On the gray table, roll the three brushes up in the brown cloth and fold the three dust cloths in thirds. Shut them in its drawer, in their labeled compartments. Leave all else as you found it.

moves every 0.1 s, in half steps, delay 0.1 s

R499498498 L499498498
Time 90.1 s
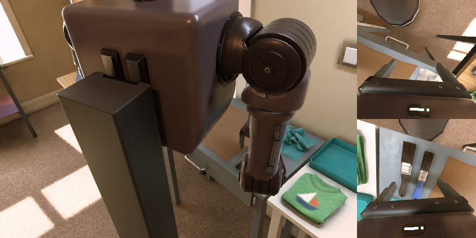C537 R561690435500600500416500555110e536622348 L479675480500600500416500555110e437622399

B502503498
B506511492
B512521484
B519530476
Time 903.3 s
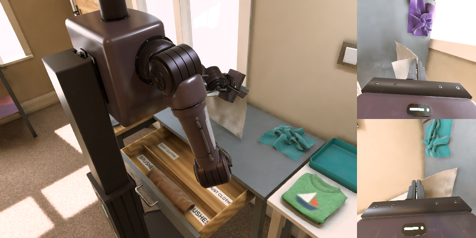C537 R555637466564559549453581464002e510639371 L519655512546581536565441549003e416637501

hold
hold
hold
hold
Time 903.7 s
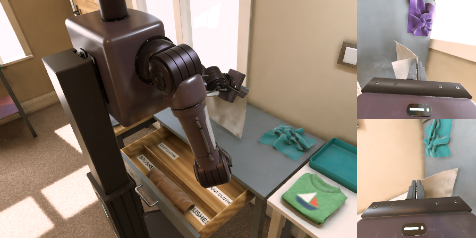C537 R555637466564559549453581464002e510639371 L519655512546581536565441549003e416637501

hold
R513506512499502502500e490504513 L513506512499502502500
R526514525498502503500e491504518 L528514526496502505500
R528520526498502503500e499502512 L529518527494500505500
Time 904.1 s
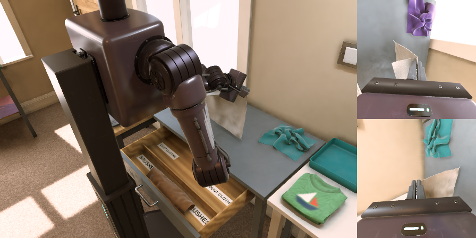C537 R558639469564560548452580464002e509640373 L522657515545582534566443549003e420637501

R524520518496500505500e499502504 L525520519495500506500
R520520513498500506500e494504505 L521520516495500506500
R518520513496500505500e487506510 L519518515495500506500
R519524515496498505500e479506517 L519524515495500506500
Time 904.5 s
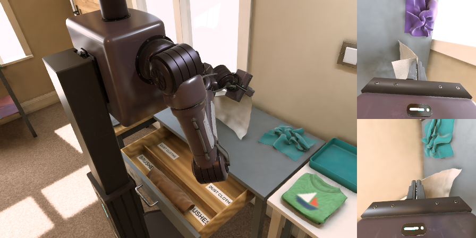C537 R563644473562563546449577462002e508640374 L527661519541586531568449552003e425638500

R521526519495500506500e476508522 L522528517495500506500
R522530517495500506500e477506527 L522532517494500508500
R521530516495500506500 L521530519494500508500
R519532515496500509500 L523528515495500506500
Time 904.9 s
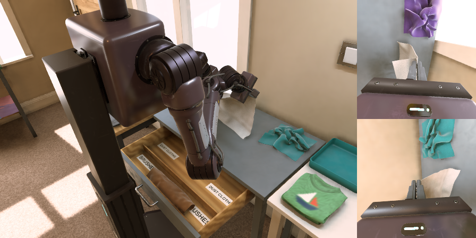C537 R569651477558569543445573459002e503642380 L533669523535590527572456554003e433637502

R521530516496500509500 L523528515495500506500
R524532518494500508500 L522534517495500506500
R525534519494500508500 L524536518495500506500
R525536519494500508500 L525538519495500506500
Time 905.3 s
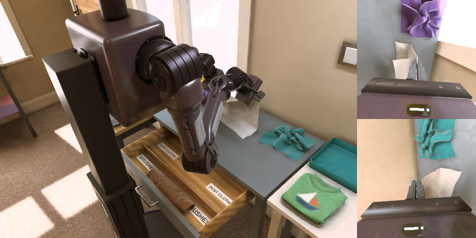C537 R575659481553574540440567456002e501642388 L539677527530592523574462556003e439633506

R524538518493500510500 L527538518495500506500
R525538517493500510500 L524536518495500506500
R525536517493500510500 L524534518495500506500
R522534517494500508500 L522532517496500505500
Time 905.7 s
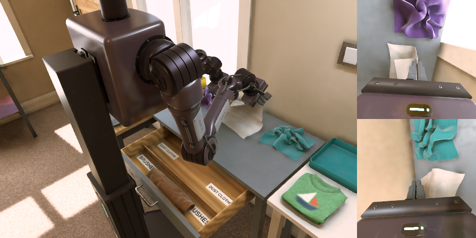C537 R580668486548580535436559452002e502641397 L545686532525595519576468557003e447629510

R519530515495500506500 L519530515496500505500
R518528513495498506500 L518528513
R520528513494500508500 L520528513498500503500
R519528515494500508500 L520528513498500503500
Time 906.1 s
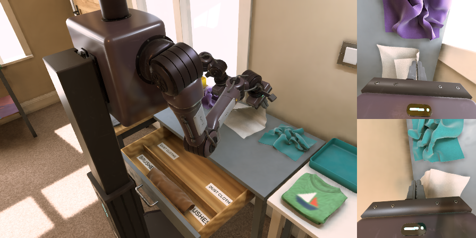C537 R585674489544584533433554449002e504639402 L549692535523596517577471558003e452626511

R519530515495500506500 L520530513498500503500
R520532513495500506500 L519532515498500503500
R520530513495500506500 L519530515498500503500
R512518507 L511518508
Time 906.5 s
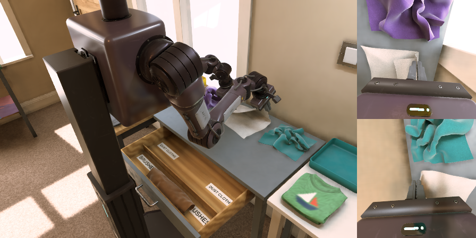C537 R590682493538588528430548447002e509636410 L554700539519597515577476558003e463620511

hold
hold
R497496498
hold
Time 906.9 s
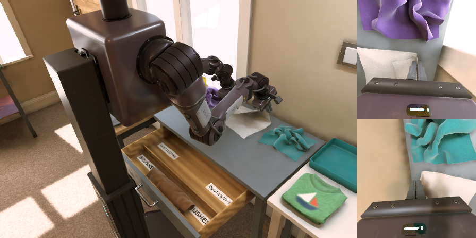C537 R590683493538588528430548447002e509635411 L555701539519597515577475558003e464619511

hold
R501500498
R501500498 L498498499
R501498498
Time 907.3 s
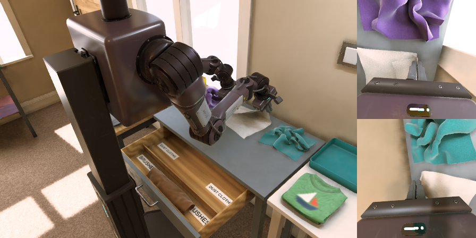C537 R591683494538588528430547447002e509635411 L555701540519597515577476558003e464619511

hold
hold
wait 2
R490510493503500500500
R485522486505500496500
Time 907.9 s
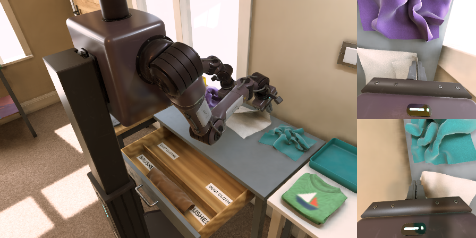C537 R591684493538588529430548447002e508636411 L555701540519597515577476558003e464619511

R482528481506500492500
R483528479507500490500
R485528481508500489500
R483530482508500489500
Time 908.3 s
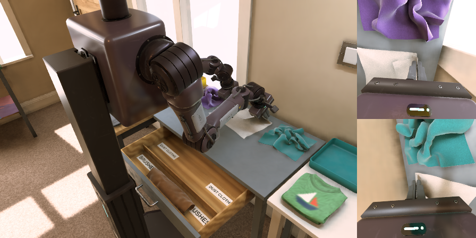C537 R587690490543584533433554450002e503638407 L555701540519597515577476558003e464619511

R483528482508500489500
R483528482508500489500
R482526481508500489500
R483524482508500489500
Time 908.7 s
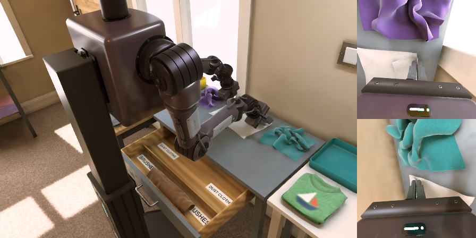C537 R584697486551577538438564454002e495641399 L555701540519597515577476558003e464619511

R488514489
hold
hold
hold
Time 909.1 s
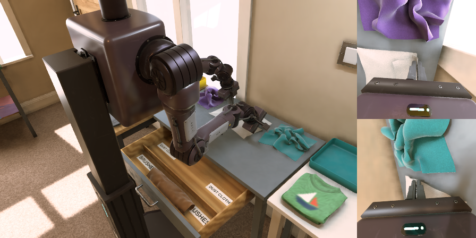C537 R582699485553575540440566455002e493642397 L555701540519597515577476558003e464619511

R501498498501500498514
hold
R498498496500500497500
R498496496
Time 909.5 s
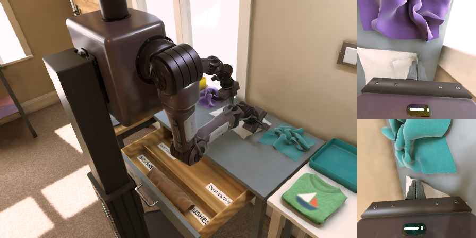C537 R582699484554574540441567455007e493642397 L555701540519597515577476558003e464619511

R495494496
R492490494
R482482487498500503500e487500498
R475476481495500506500
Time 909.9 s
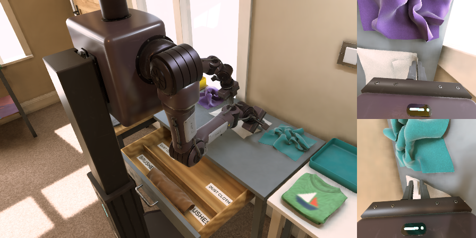C537 R581698484554574540441567455016e492642396 L555701540519597515577476558003e464619511

R481482485
R492494494
hold
hold
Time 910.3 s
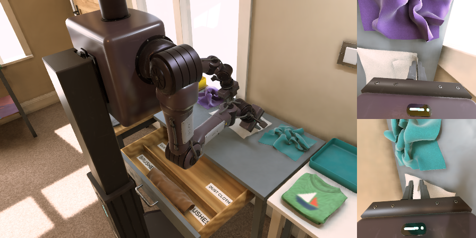C537 R578695481552576539439565454016e489642394 L555701540519597515577476558003e464619511

R503486502493500510510
R504474505487500520500
R503468510485500523500
R504474508483500522500
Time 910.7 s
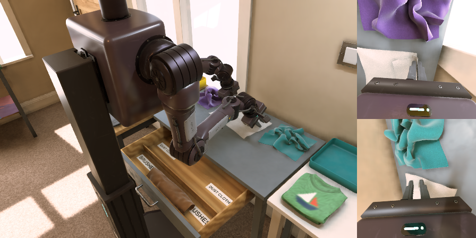C537 R579691483542585532432553449016e495641399 L555701540519597515577476558003e464619511

R517486518483500522500
R528498529483500522500
R535502537483500522500
R535506534484500521500
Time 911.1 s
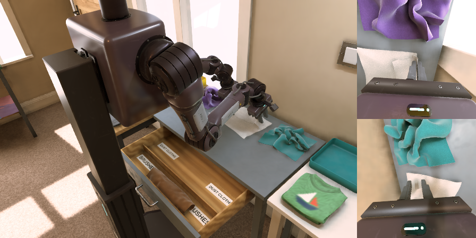C537 R584690488529593522426536444026e505638407 L555701540519597515577475558003e464619511

R528510526489500514500
R518516519493500510500
R515520514495500506500
R515518514498498506500
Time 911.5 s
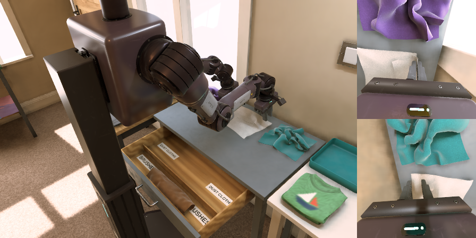C537 R590693494519597514422523442026e517628420 L555701540519597515577476558003e464619511

R510510507499500504500
R502500501499500502500
hold
hold
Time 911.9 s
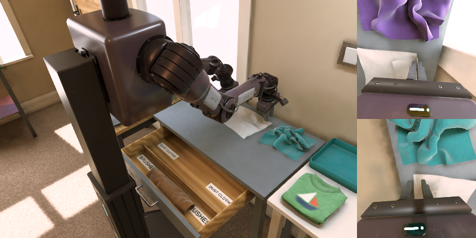C537 R592695495516598513422520441026e521624424 L555701540519597515577476558003e464619511

R498498496
hold
R501506498
R506518499498500503500
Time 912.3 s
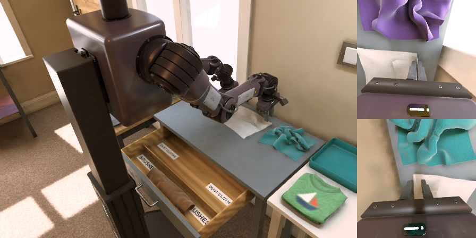C537 R592696495516598513422520441026e521624424 L555701540519597515577476558003e464619511

R508524499496500505500
R508526499496502505500
R504520498
hold
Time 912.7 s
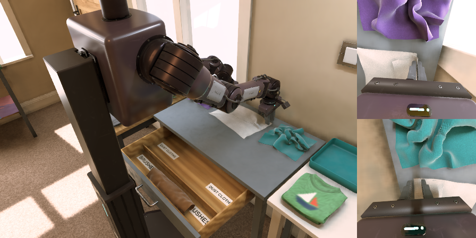C537 R594702496513599510421516441026e528615429 L555701540519597515577476558003e464619511

hold
hold
hold
hold
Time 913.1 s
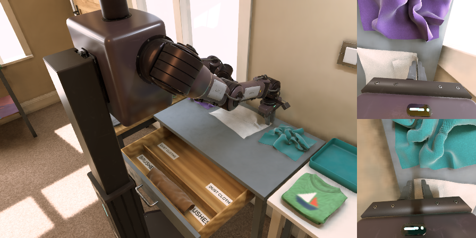C537 R594702496513599510421516441026e528615429 L555701540519597515577476558003e464619511

L500498497
hold
R496496495
R496498495
hold
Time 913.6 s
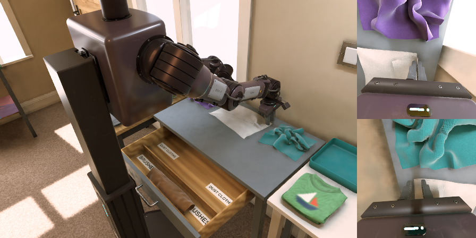C537 R594702496513599510421516441026e528615429 L555701539519597515577476558003e464619511

hold
hold
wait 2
R496498495
hold
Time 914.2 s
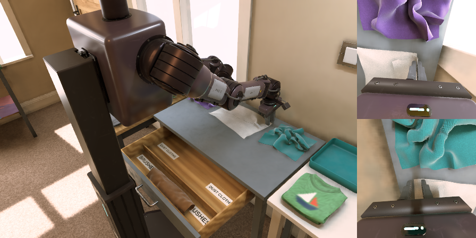C537 R594703496513599510421516441026e528615429 L555701539519597515577476558003e464619511

hold
hold
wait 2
R496496495500500500497
R496496495500500500496
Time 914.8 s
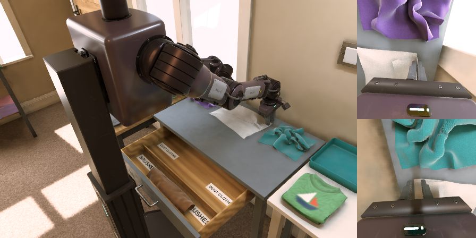C537 R594703496513599510421516441026e528614429 L555701539519597515577476558003e464619511

R496498495500500500508
hold
R496496495500500500497
hold
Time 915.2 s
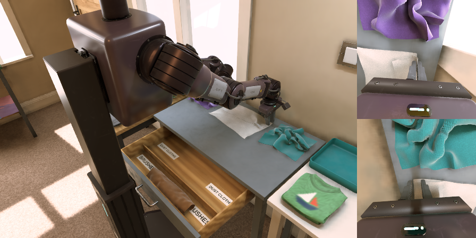C537 R594703496513599510421516441024e529614430 L555701539519597515577476558003e464619511

hold
hold
R496496495501500498497
hold
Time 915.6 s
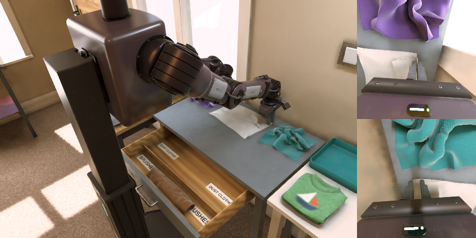C537 R594703496513599510421516441016e528614429 L555701539519597515577476558003e464619511

R495496496500500500497
hold
R496494495500498500497
R496496495
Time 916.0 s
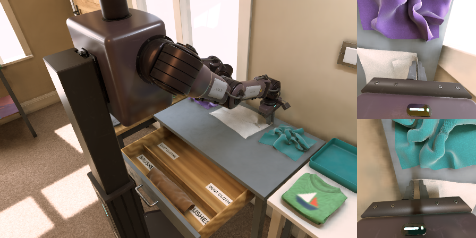C537 R594703496513599510421516441009e529614430 L555701540519597515577476558003e464619511

R496496495500500500497
hold
R495496496500500500497
hold
